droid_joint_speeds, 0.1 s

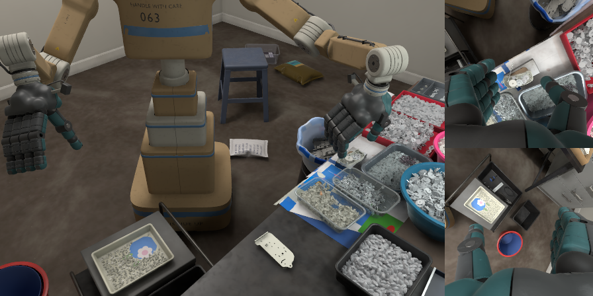R joints 36 27 100 38 -101 33, 645 -249 873, 43 22 -88, 89 -26 37, 156, tips 0 -96 181, 43 93 184, 14 93 184, -14 93 184, -43 93 184. L joints 41 53 57 44 -111 -91, 530 596 818, -13 -2 -99, -24 97 1, 97, tips 0 63 181, 43 -60 184, 14 -60 184, -14 -60 184, -43 -60 184. Torso joints 418. Camera 1357 188 1457, -78 1 -63, 1 100 0

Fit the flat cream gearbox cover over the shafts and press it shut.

[0.00, 0.00, 0.00, 0.00, 0.00, 0.00, 0.00, 0.000, 0.000, 0.000, 0.000, 0.000, 0.000, 0.000, 0.000, 0.000, 0.000, 0.000, 0.000, 0.000, 0.000, 0.000, 0.00, 0.00, 0.00, 0.00, 0.00, 0.00, 0.37, 0.000, 0.000, 0.000, 0.000, 0.000, 0.000, 0.000, 0.000, 0.000, 0.000, 0.000, 0.000, 0.000, 0.000, 0.000, 0.000]
